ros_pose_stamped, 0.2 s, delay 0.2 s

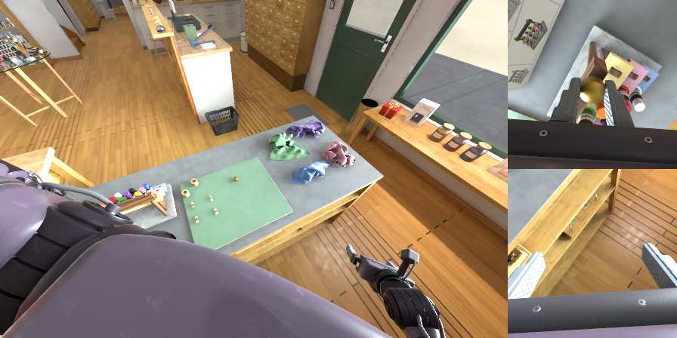R 370 -258 233, 64 0 -77, 1 -100 0, 110. L 78 712 245, 1 -1 -100, 28 96 0, 26. Base. Camera 120 35 835, 56 25 -79, 41 -91 0
right_pose: {position: {x: 0.3695, y: -0.2584, z: 0.2332}, orientation: {x: 0.940, y: 0.004, z: 0.342, w: 0.001}}
right_gripper: {position: 0.1100}
left_pose: {position: {x: 0.0780, y: 0.7120, z: 0.2446}, orientation: {x: 0.142, y: 0.990, z: -0.002, w: 0.006}}
left_gripper: {position: 0.0259}
base: {forward: 0.0000, left: 0.0000, turn_left: 0.000}

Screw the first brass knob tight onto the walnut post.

right_pose: {position: {x: 0.3693, y: -0.2588, z: 0.2333}, orientation: {x: 0.940, y: 0.004, z: 0.342, w: 0.001}}
left_pose: {position: {x: 0.0774, y: 0.7116, z: 0.2447}, orientation: {x: 0.549, y: 0.836, z: 0.001, w: 0.006}}
left_gripper: {position: 0.0000}
